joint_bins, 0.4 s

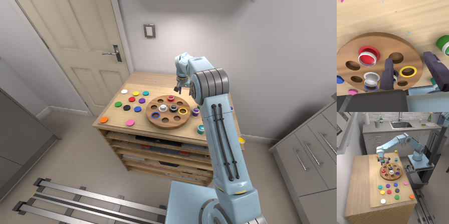R joints -27 45 -10 64 -17 84 -7, 649 231 102, 0 -1 -100, -1 -100 1, 51. Torso joints 455. Base. Camera 19 199 582, 67 12 -73, 18 -98 0

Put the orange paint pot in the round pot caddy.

158 119 129 148 132 113 102 182 128 128 128 128
